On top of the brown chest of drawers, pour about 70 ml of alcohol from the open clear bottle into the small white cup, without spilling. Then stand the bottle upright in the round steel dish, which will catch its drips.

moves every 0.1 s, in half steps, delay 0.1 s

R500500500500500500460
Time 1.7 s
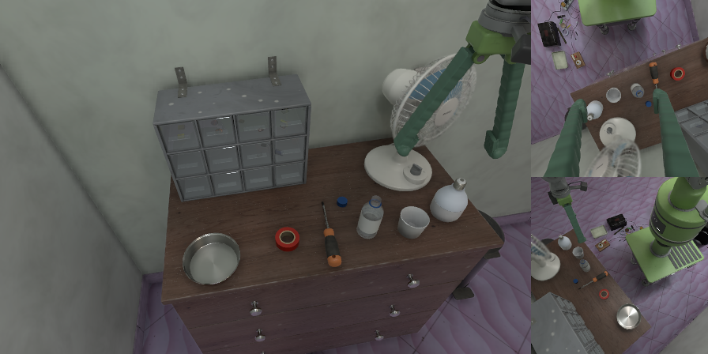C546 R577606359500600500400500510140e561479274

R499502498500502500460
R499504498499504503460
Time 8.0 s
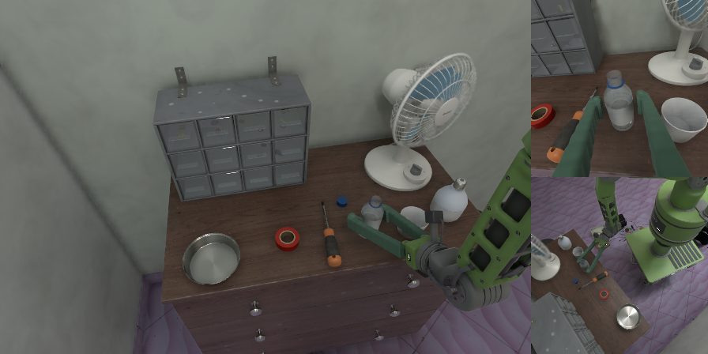C546 R557676376475550583596500529066e579539308

R500500500500500500485
hold
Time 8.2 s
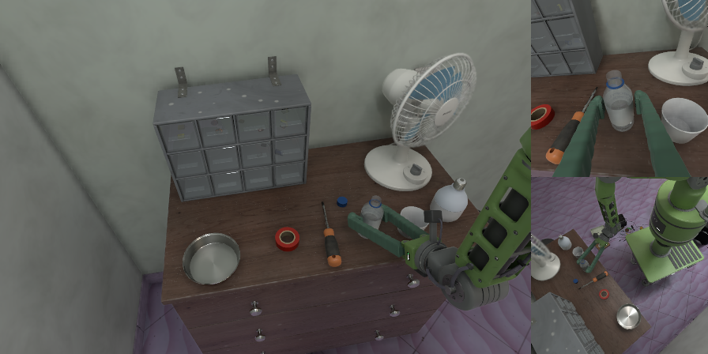C546 R557676376475550583596500529064e578538308

R500500500
hold
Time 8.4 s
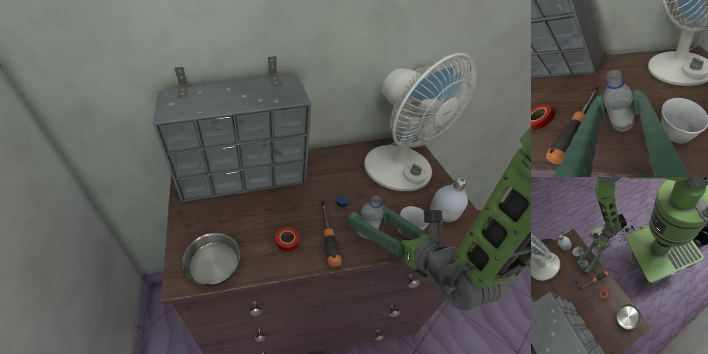C546 R557676376475550583596500529054e578539308

hold
R500500500500500500497
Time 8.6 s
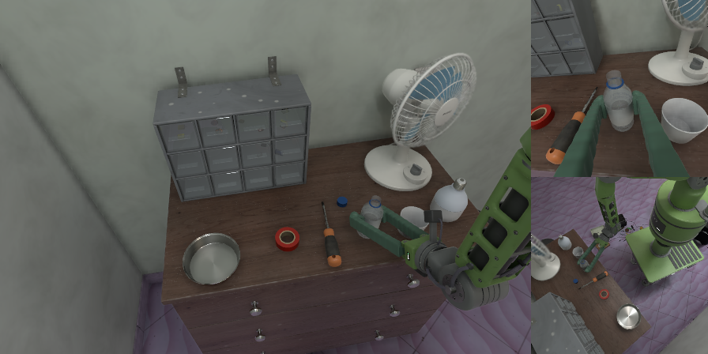C546 R557676376475550583596500529053e578539308

hold
hold
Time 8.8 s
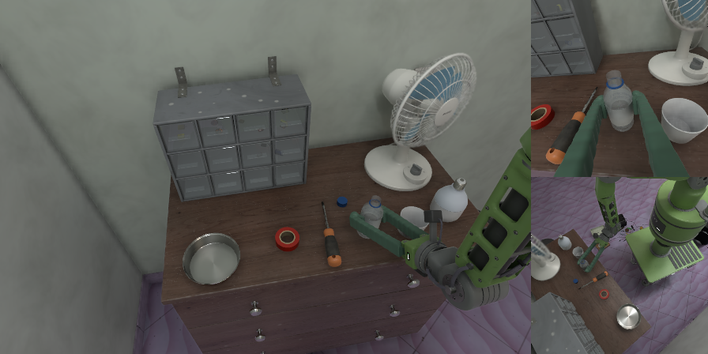C546 R557676376475550583596500529053e578539308

R500494500
R500486500
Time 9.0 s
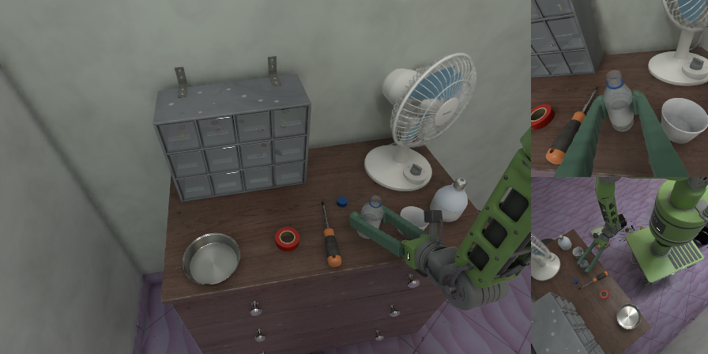C546 R557676376475550583596500529053e578538308

R500474500
R500466500
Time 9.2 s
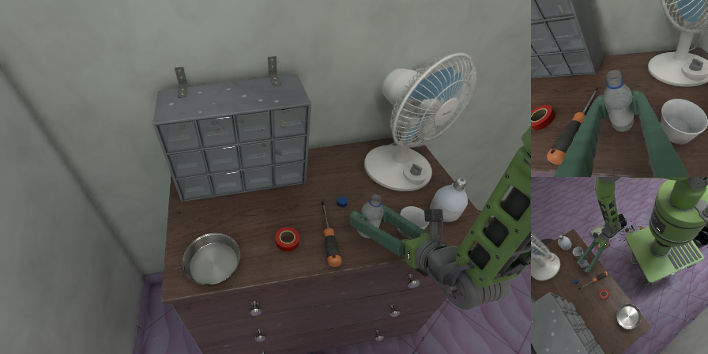C546 R557674376475550583596500529053e578536308

R500460500499502503500
R499454503498504505500
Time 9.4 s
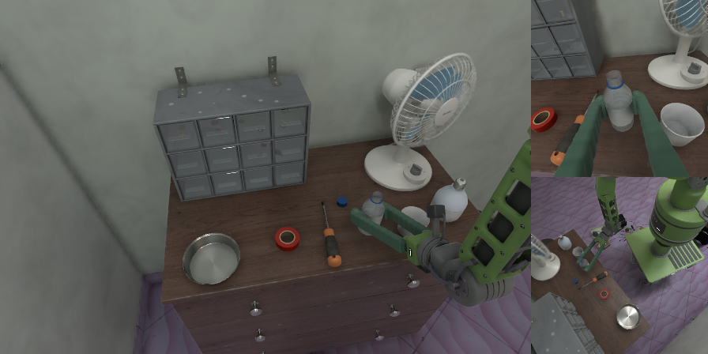C546 R557670376475550583596501529053e578531307

R499456503498506508500
R501462502496506514500
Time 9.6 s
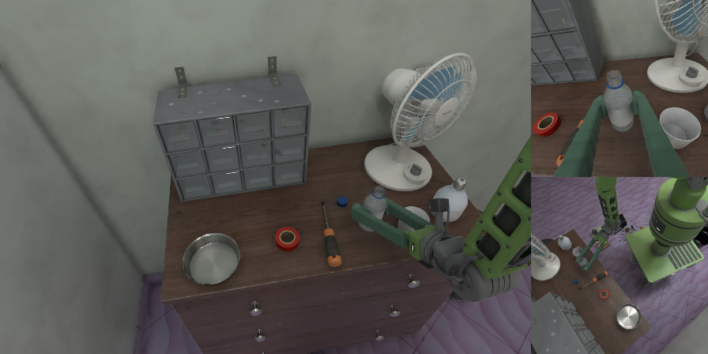C546 R557665377475550583596503527053e577526305

R501472502495510519500
R502478503492514523500
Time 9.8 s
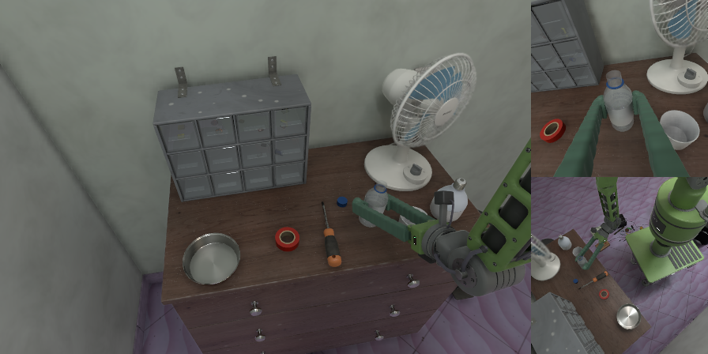C546 R558661377475550583597509524053e577523304

R500488504492516527500
R501494506492516530500
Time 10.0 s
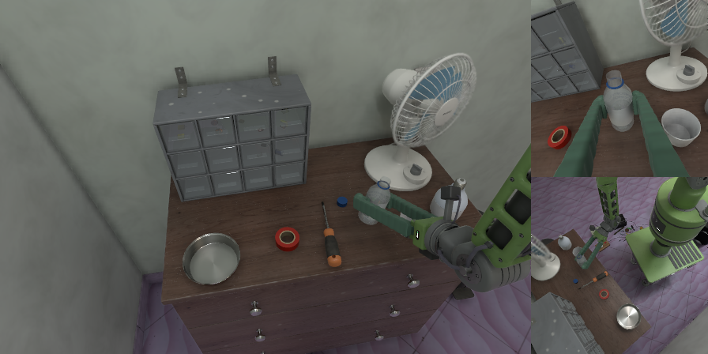C546 R557659377475550583597519518053e577522303

R503500505492518530500
R502498503492518530500
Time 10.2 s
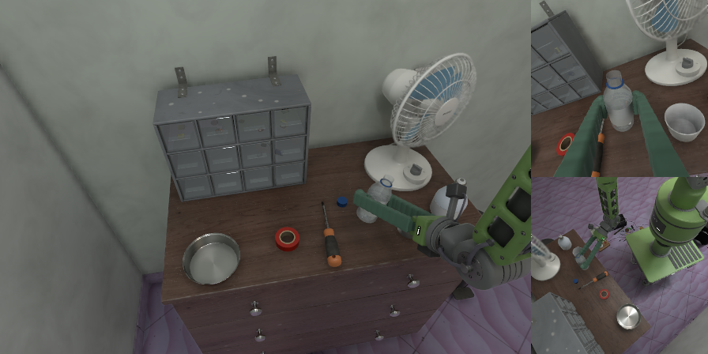C546 R558659378474550583595531511053e577522303

R499498503490518531500
R502498503490518531500
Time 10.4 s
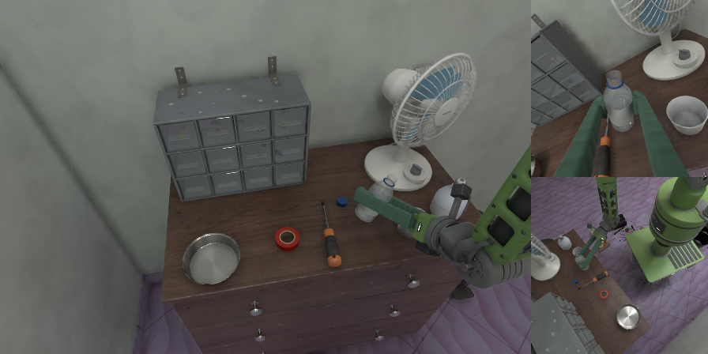C546 R558659378474550583591542503053e577522303

R500498504489516529500
R500498504489516529500
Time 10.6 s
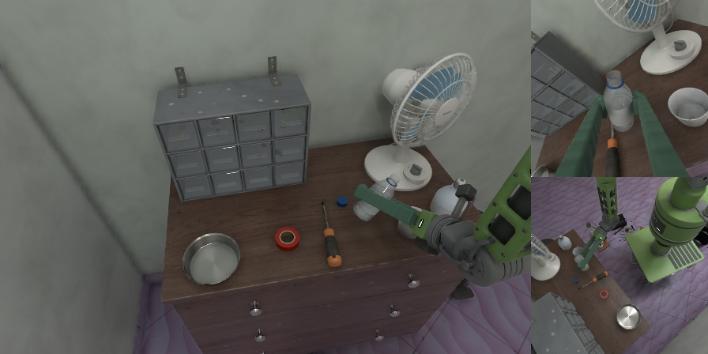C546 R558659379474550582585552495053e577521303

R502498503492518530500
R502498503492518530500
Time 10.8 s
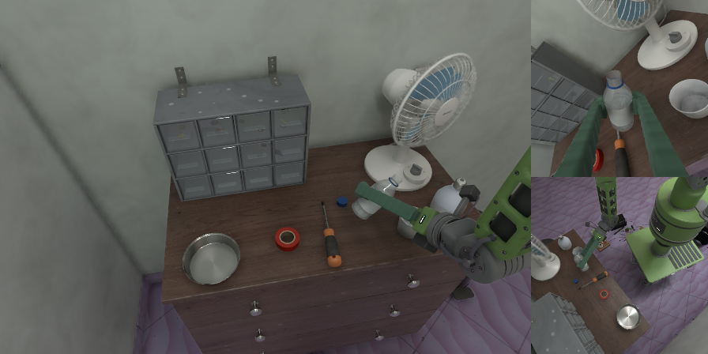C546 R558659379473550582578561488053e578521303

R502498503491516528500
R502498503491516525500
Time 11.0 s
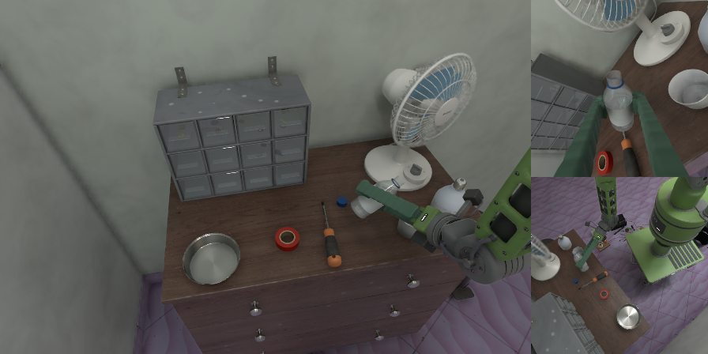C546 R558659380473550582570569481053e578521303

R501498502493512520500
R499498503495510516500
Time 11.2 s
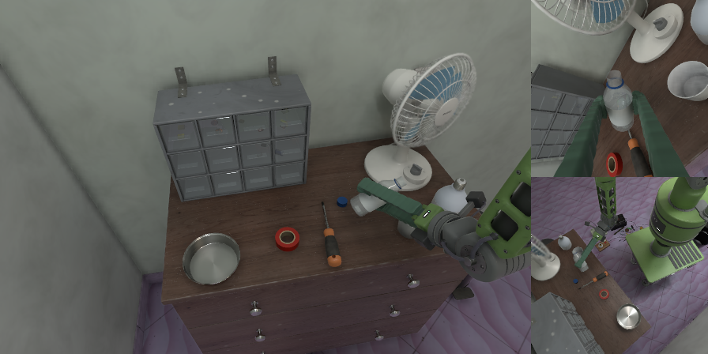C546 R558659380473550582562574475053e578521303

R501498502497506511500
R500500500497504506500
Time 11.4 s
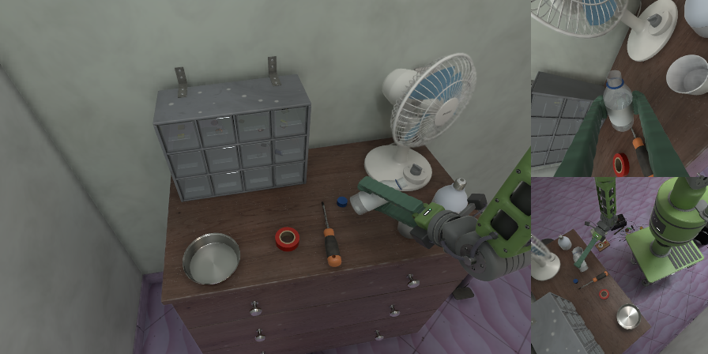C546 R558658380473550582557577472053e578521303

hold
R500500500
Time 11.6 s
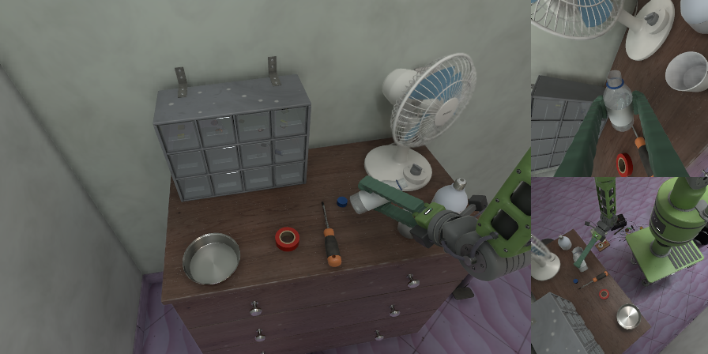C546 R558658380473550582555578470053e578521303

hold
hold
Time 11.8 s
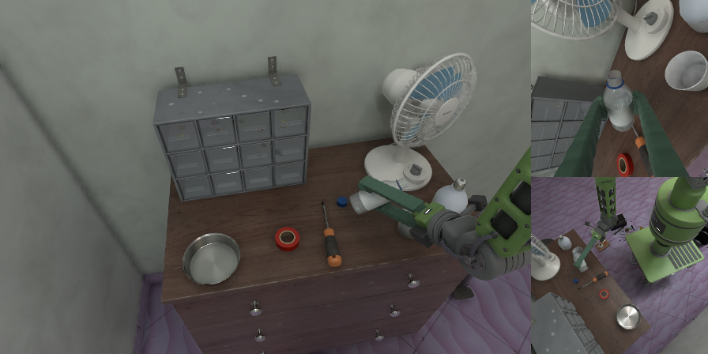C546 R558658380473550582555578470053e578521303

R502502499500502504500
R503506498498504508500
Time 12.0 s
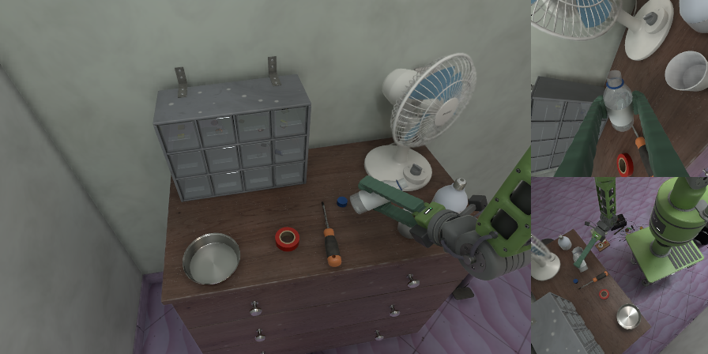C546 R558658380473550582555578470053e578521303

R508514498495508512500
R510518497495510516500
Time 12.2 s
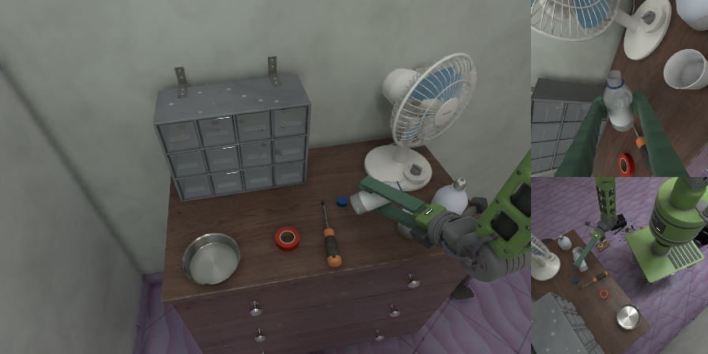C546 R559659380473550582551580468053e579522303

R514526497494514522500
R516534496491516528500
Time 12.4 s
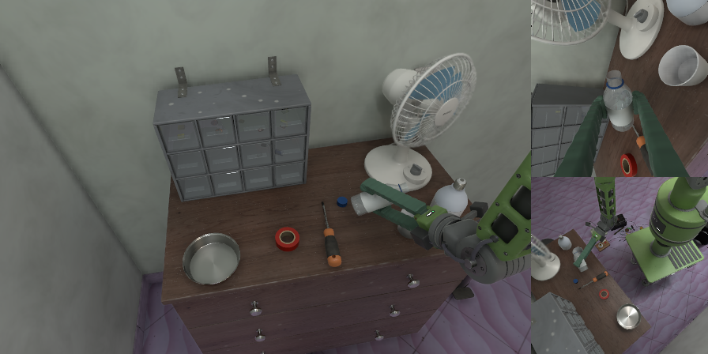C546 R560662380473550582544582465053e580525304

R514536497491518528500
R512532498490518526500
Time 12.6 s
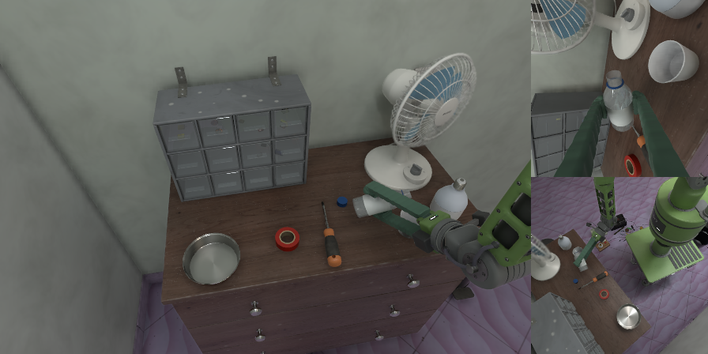C546 R562666379473550582532585459053e582529304

R511526499491516525500
R507520501492514523500
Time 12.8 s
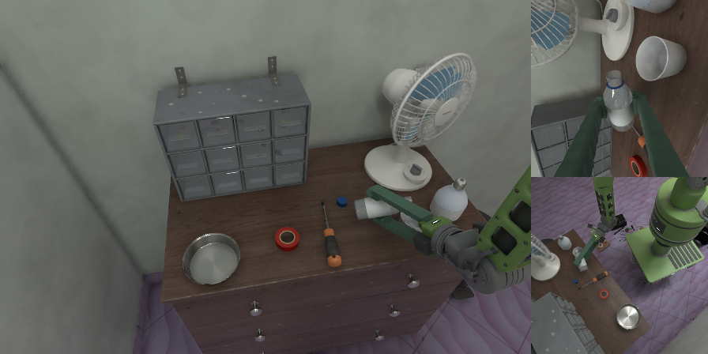C546 R563669379473550582521586454053e584532305

R504512503494512517500
R502502503494510515500
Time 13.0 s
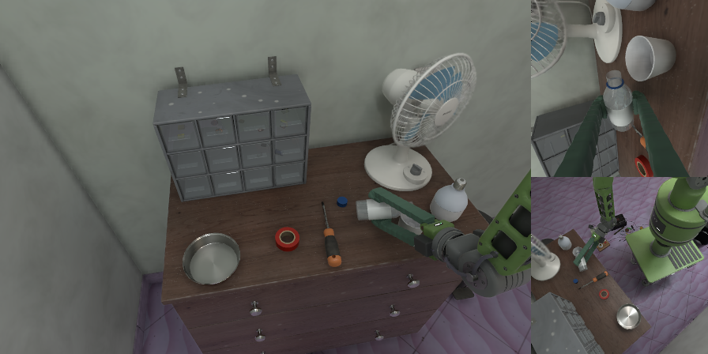C546 R564671379473550582511587451053e584534305

R502498503495508512500
R503496505497506511500
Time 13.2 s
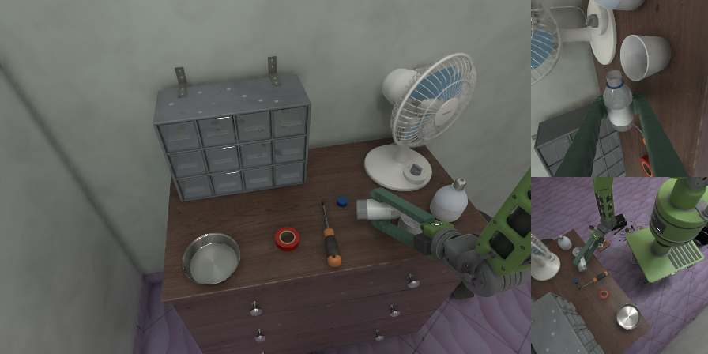C546 R564671380473550582505586449053e584533305

R500496504498504508500
R499498503497504506500
